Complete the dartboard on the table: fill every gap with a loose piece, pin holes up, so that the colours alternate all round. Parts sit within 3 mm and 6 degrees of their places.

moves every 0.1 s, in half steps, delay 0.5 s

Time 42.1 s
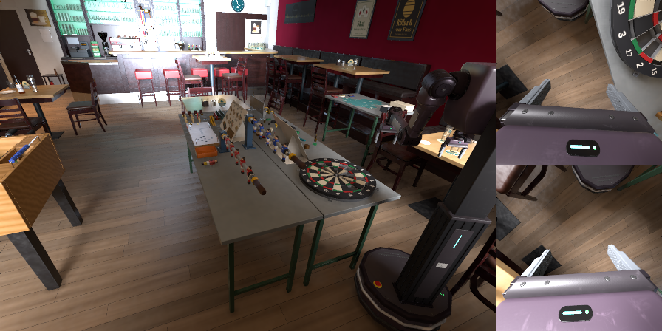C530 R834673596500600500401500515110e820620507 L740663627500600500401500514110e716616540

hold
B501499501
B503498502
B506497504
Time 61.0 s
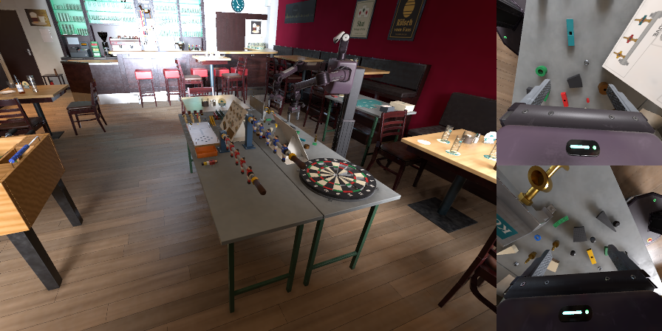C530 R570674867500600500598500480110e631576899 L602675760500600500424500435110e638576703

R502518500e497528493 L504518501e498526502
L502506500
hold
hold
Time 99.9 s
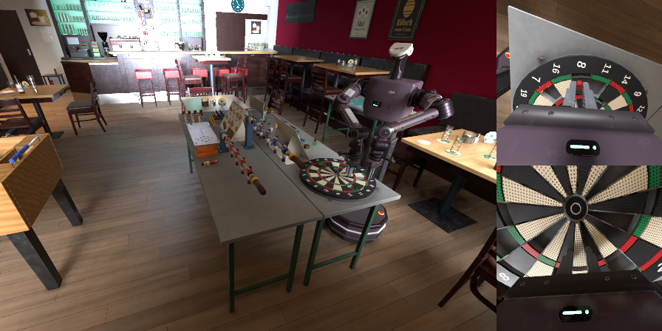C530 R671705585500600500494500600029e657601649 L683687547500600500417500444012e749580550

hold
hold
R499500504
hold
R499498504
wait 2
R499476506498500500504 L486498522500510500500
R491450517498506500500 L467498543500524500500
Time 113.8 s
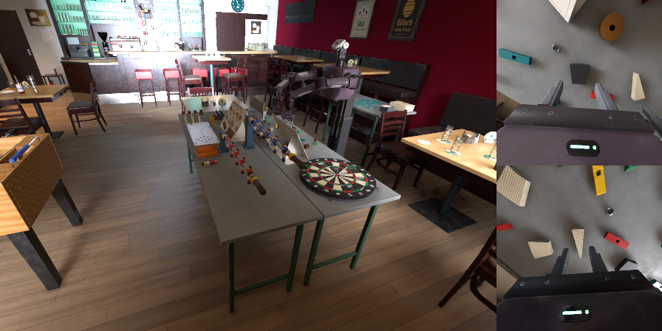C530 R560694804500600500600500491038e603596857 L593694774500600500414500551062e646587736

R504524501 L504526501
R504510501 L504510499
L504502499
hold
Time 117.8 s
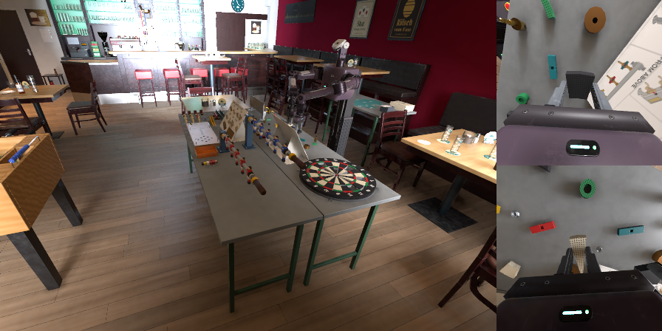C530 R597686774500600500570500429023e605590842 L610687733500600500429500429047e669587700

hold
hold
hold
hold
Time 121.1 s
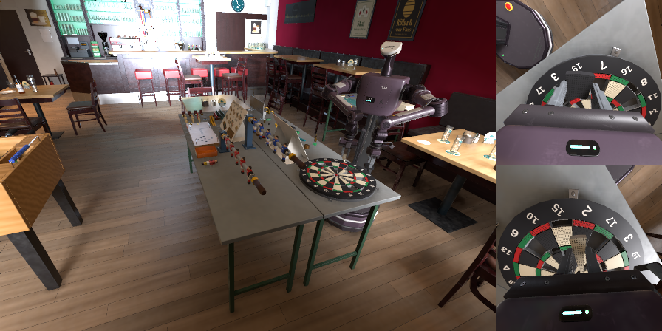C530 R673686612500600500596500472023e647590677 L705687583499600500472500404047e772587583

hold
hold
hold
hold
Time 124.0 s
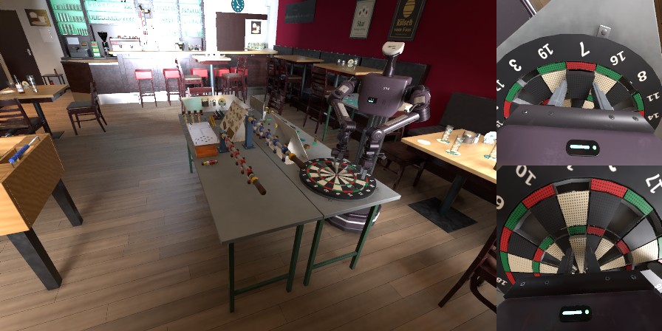C530 R657702603500600500596500472023e655599670 L689702574500600500474500404047e753598591

hold
hold
hold
R499498504
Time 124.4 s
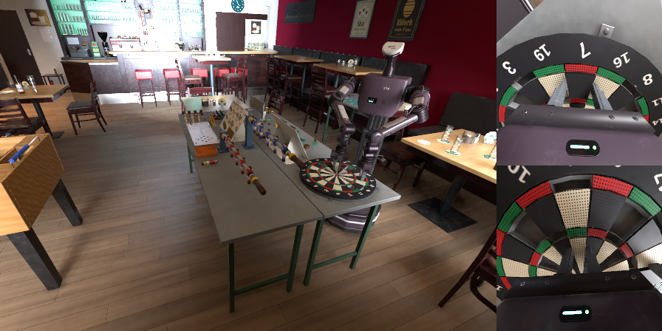C530 R657705603500600500596500472023e656601669 L689705574500600500474500404047e752599591

hold
hold
hold
R501500504500500500511 L502498502500500500511
hold
R501498504
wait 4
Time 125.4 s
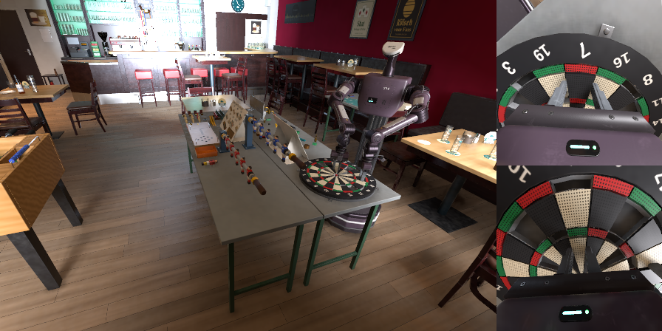C530 R657705603500600500596500472023e656601669 L689705574500600500474500404047e752599591

hold
R499476506500498500537 L501478504500500500480
R495450513500494500500e480464506 L502456509e501472494
R479420537502478498500 L502430531500502500500
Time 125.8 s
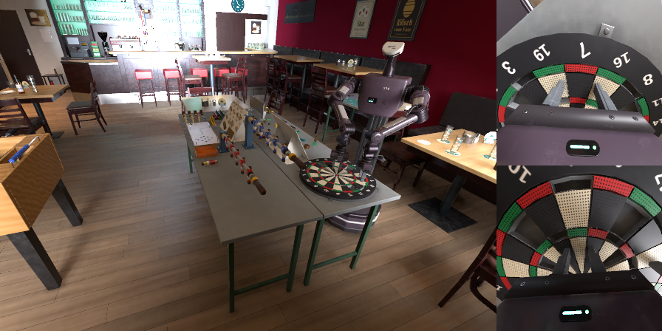C530 R657705603500600500596500472034e656601669 L689705574500600500474500404058e752599591

R461400566506458499500 L502418562
R444390591508444500500 L503434588
R435390604510434500500 L504460607500502498500
R430392607510430502500e461400576 L505482613500504498500
R428394606512430502500e477394575 L505494611
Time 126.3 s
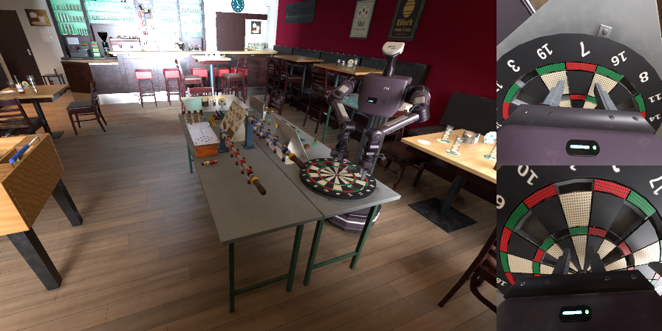C530 R655695606500600501598500480042e650593673 L689696576499600500473500404045e755593589

R430402607511432504500 L505498611500502500500
R431418605511432506500 L505500613e466504518
R431450605511430506500 L505500611502504500500e457488522
R432480599509434508500 L504498605e452488527
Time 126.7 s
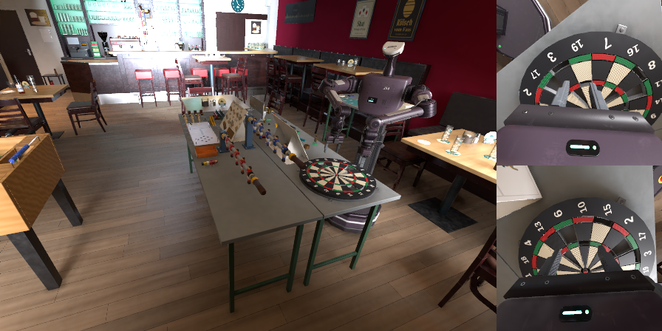C530 R643674624498600506598501520071e637573691 L689686595500600500472500404038e757590587

R446496577507448507500 L504498582
R463498552505464505500 L504500554
R485498524504482503500 L504500523
R499496506
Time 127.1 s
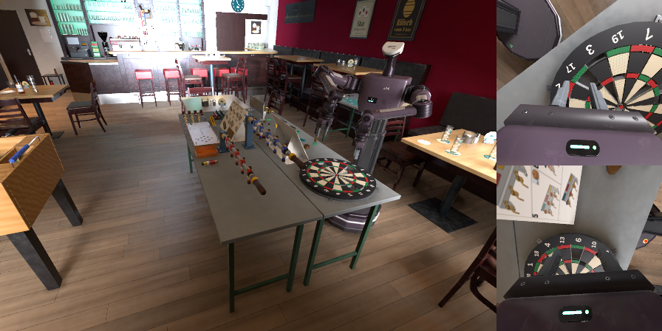C530 R627655646490599510575501566071e633559711 L690686619500600500470499405038e750590591

R504496499500500500500 L504500499500502500500
hold
R502498502
B500497497
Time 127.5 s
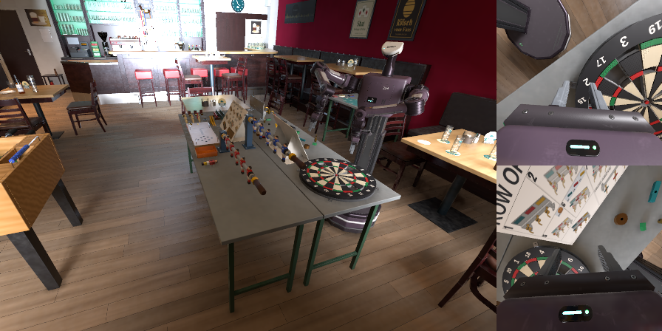C530 R616654662483598509547500588071e631558723 L690686635500600500469500405038e745590594

B499491491
B498484485
B498478479
B497472473
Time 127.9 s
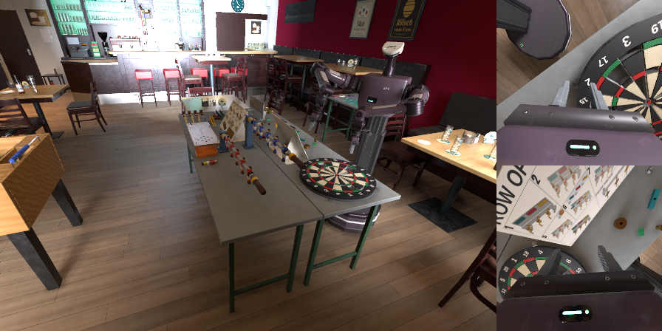C530 R616654662483598509547500588071e631558724 L690686635500600500468500405038e745590594

L499498504 B496467467
B496462462
B495457458
B494453454
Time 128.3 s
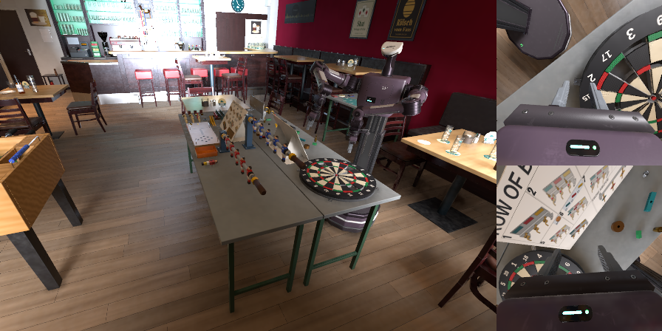C530 R612654669483598510550500587071e628558733 L685686640500600500465500406038e736590599

B494450450
B493447447
B493444445
B492442443
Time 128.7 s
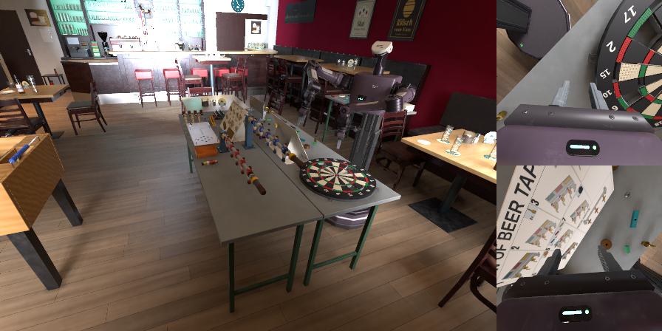C530 R596654701484598512560500580071e620558760 L665686663500600500454500411038e713590615

R504498501 B492441441
B492440441
B492441441
B492442442
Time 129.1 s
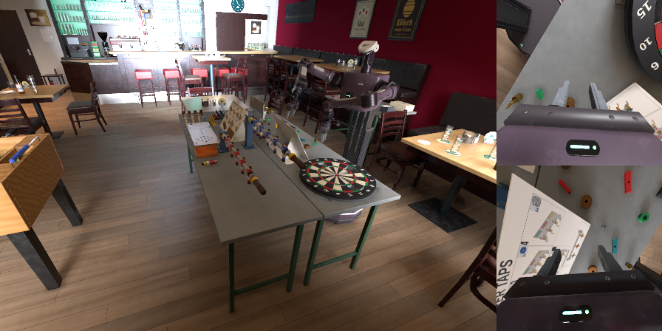C530 R583654738486598514570500571071e616558799 L646686691500600500442500418038e683590640

B492443443
B493445446
B493448449
B494452452
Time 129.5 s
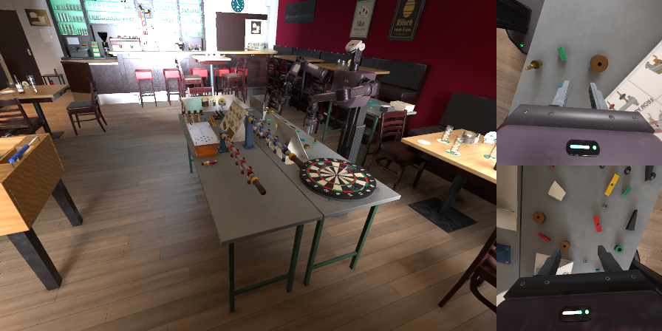C530 R575654789489598516582500557071e617558843 L628686732500600500428500430038e655590675

B495456455
B495460460
B496465466
B497470471
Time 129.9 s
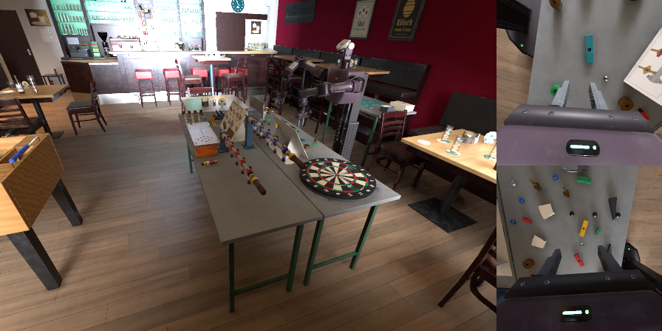C530 R576654843492598518591500540071e626558882 L618686777500600500416500445038e635590710

B498476476
B498482482
B499488488
hold
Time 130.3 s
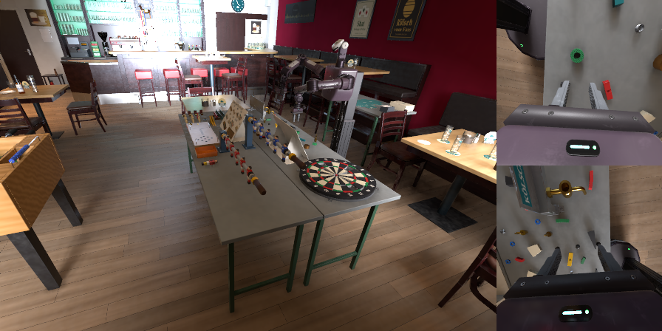C530 R583654878495598518596500529071e637558910 L615686807500600500410500456038e625590739

hold
hold
hold
hold
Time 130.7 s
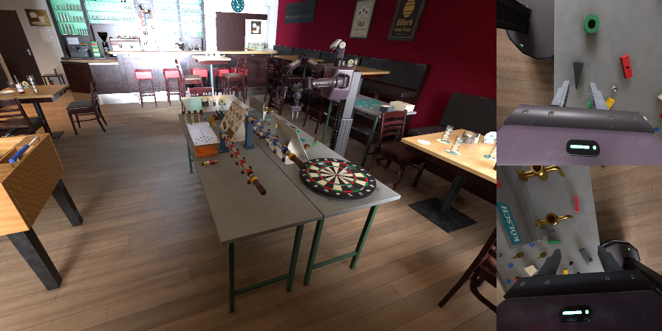C530 R587654893496598519597500523071e643558923 L616686820500600500408500461038e621590752

hold
hold
hold
hold
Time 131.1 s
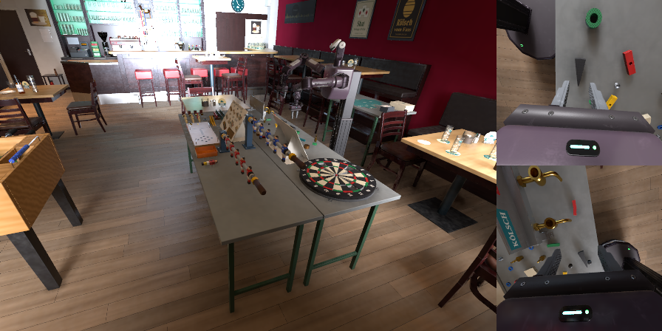C530 R587654893496598519597500523071e643558923 L615686820500600500408500461038e621590753

hold
R485518491 L503500494
R465542481 L505504493500498500500
R439564468 L504516491
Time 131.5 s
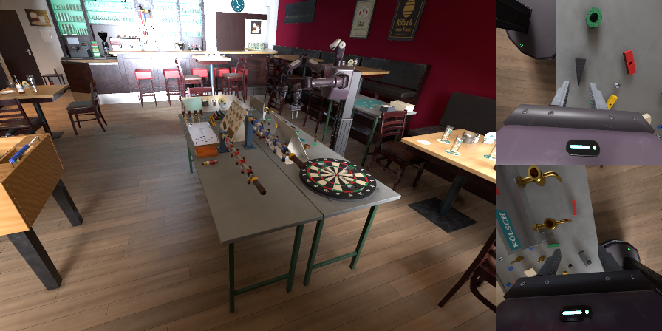C530 R587654894496598519597500523071e644558923 L616686821500600500408500462038e621590753

R417576457 L504528491
R407580453e425566412 L503530494
R409580454502498502500e433576403 L503522496
R430580462e451586417 L502514498
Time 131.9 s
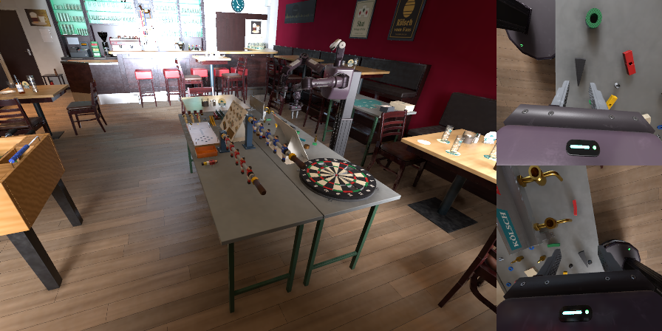C530 R585657893496598519597500523071e639560920 L616686821500600500408500461038e621590752

R456574475e469580439 L502508500
R480564490 L504502501
R494550497
R502532500
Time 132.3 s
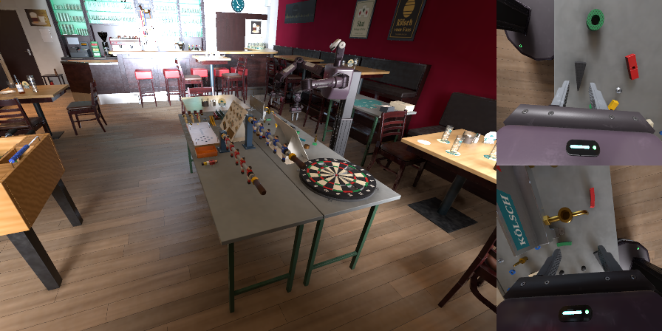C530 R563676883496598519597499523071e624572902 L616693819500600500408500461038e621594752

R504518499
R502506498
hold
hold
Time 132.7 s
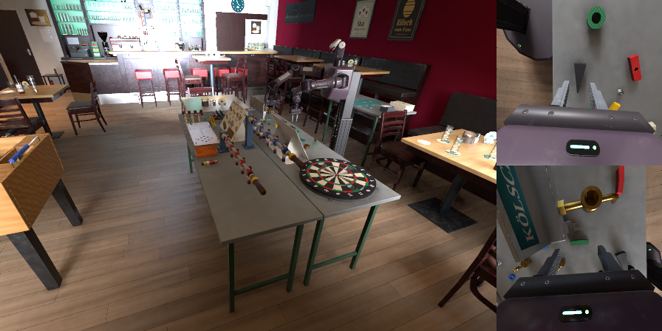C530 R557690880496598519597500523071e620586893 L616694819500600500408500461038e621594753

hold
hold
hold
L501500496
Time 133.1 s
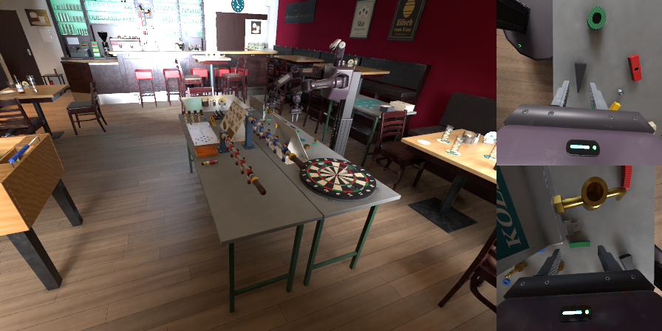C530 R557694880495598519597500524071e619587892 L616694819500600500408500461038e621594753

R503498496
hold
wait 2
R504524501 L502524500
R504550503500498500500 L502550500
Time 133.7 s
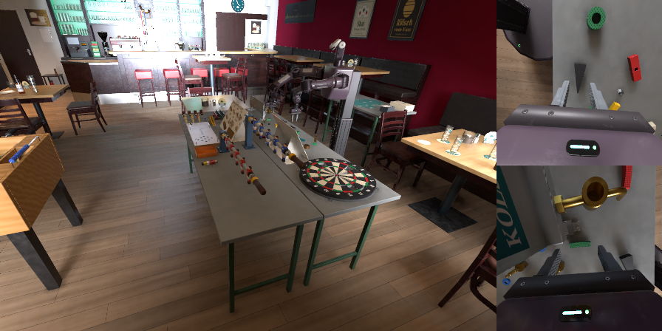C530 R557694880495598519597500524071e619587892 L616694819500600500408500461038e621594753

R504562503e501560476 L502562500
R502558500 L500560500
R506544499 L502544498
R504526499 L504526499
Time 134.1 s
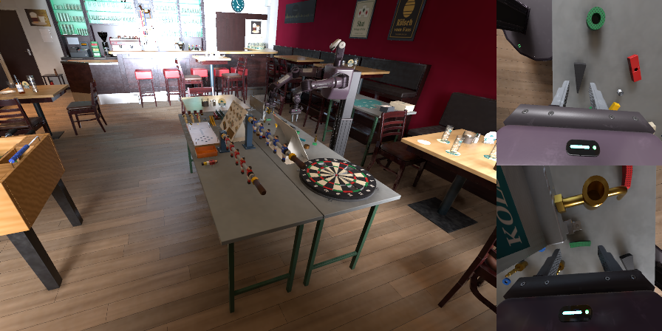C530 R557698880495598519597500524071e619589891 L616698819500600500408500461038e621595753

R504510499 L502510498
L502502498
hold
hold
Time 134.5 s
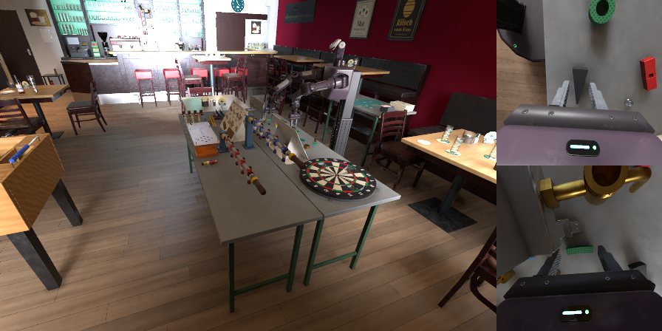C530 R557709880495598519597500524071e620599887 L616709819500600500408500461038e623603756

R504496499500500500460 L500498498500500500462
R504496499500500500460
R504498499500500500460 L502498498
hold
R504498499500500500460
R502496498500500500490
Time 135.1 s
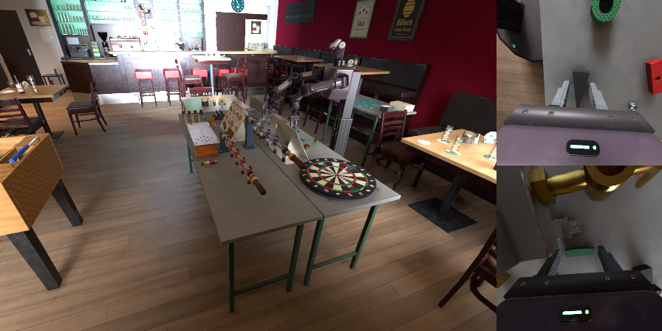C530 R557710880495598519597500525071e620600886 L616710819500600500408500461038e623604756

R502496498500500500490
R504498499502500500490
hold
hold
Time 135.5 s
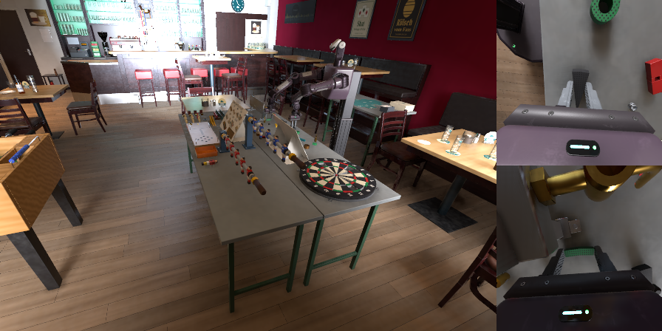C530 R557710880495598519597500525057e620600886 L616710819500600500408500461023e623604756

hold
hold
hold
R504474499 L502476498
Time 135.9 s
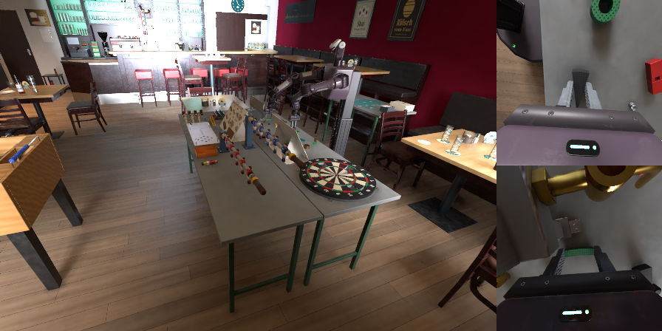C530 R557710880495598520597500524056e620601886 L616710819500600500408500461023e623604756

R504448499 L502450498e494470491
R504418501 L502422498e492456488
R507404495500502500500 L501406494e493450482
R517412477500510500500 L495414473500502500500e497448461
R530436453500520500500 L490438445500506500500e504460446
R545466423500530498500 L480468413500508498500e516472420
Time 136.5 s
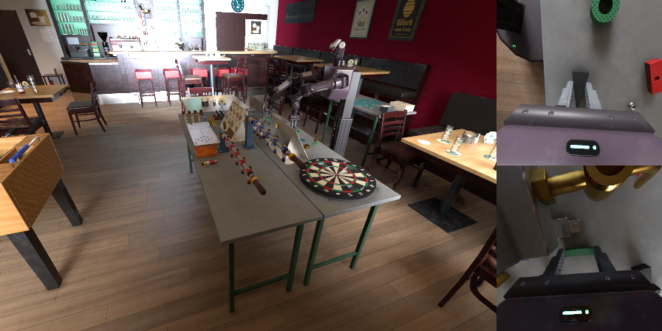C530 R557705880495598520597500524056e620597889 L616705819500600500408500461023e622600755

R558488401500540498500 L475490389500510498500e524476409
R564500392500544500500e487506451 L472502381500512500500
R563498394500544500500e487490438 L474500383500512500500
R565496396500544500500e489482431 L474498383500512500500
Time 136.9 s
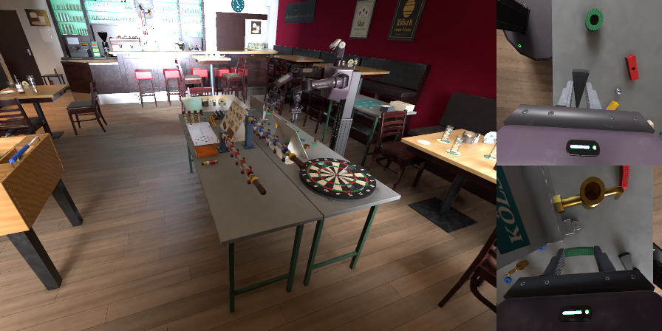C530 R560688875496598520599501517056e620585894 L615687814499600500407499463023e622590746

R567500397500546500500e491494431 L474500383500512502500
R563498396498546500500 L473500385500512502500
R563500394498544500500e499502431 L473498389500512500500
R563500396500544500500e501494423 L477500406498510500500
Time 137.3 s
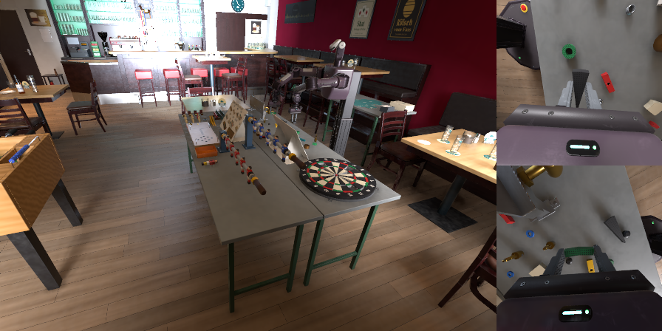C530 R571686855502598520599500490056e618584885 L609687792500600500405500470023e629585726

R560498402500542500500e506494426 L484498428498508502500
R548500422498534500500e505502444 L493498462
R534500450498524500500 L500498490
R519498477498514500500
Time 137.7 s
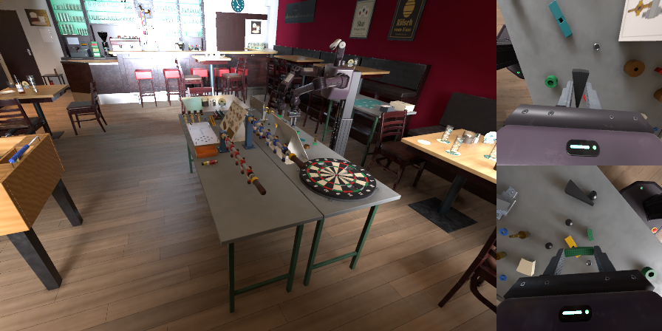C530 R586686829509598518588500453056e617583871 L602687763500600501402500480023e640582710

hold
hold
hold
L502498500
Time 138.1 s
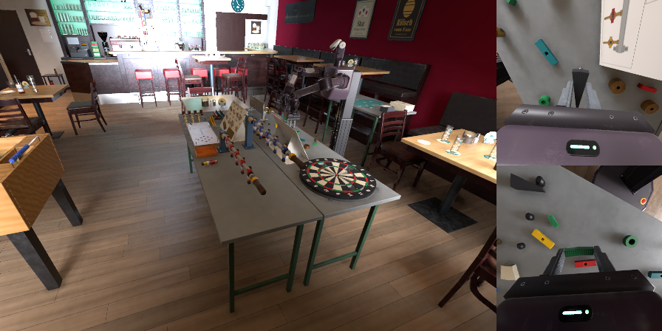C530 R596686812513598515575500434056e618583859 L600687752500600500401500483023e644581705

hold
R501500504
R501500506
hold
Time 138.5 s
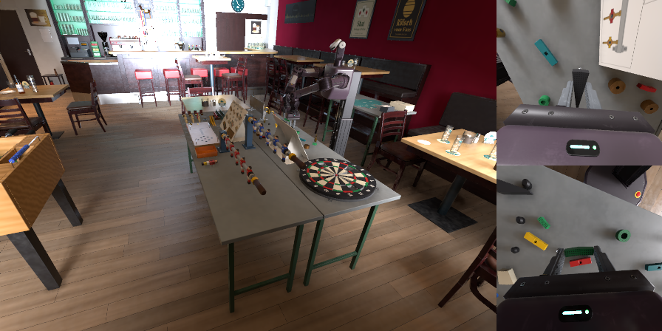C530 R597686810514598514572500430056e618584859 L600687753500600500401500483023e644581706

hold
hold
B500501501
B500505503
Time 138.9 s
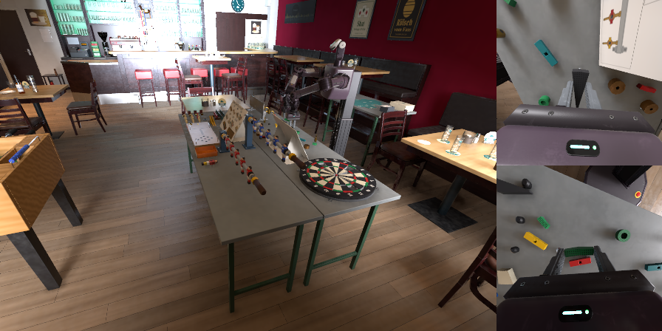C530 R597686810514598514572500431056e618584859 L600687753500600500401500483023e644581706

B499511506
B498517509
L503500496502500500500 B497523512
B497529515
